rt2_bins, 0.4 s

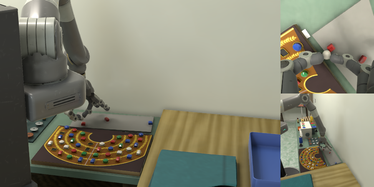R 475 387 49, 6 0 -100, 100 7 6, 12, tips 0 -20 158, 30 118 163, 0 16 160, -30 121 160. Base. Camera -590 -1088 892, 64 67 -37, 73 -68 2

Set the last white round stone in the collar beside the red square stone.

0 98 66 137 128 128 128 239 128 128 128 128 128 128 128 128 128 128 128 128 128 128 128
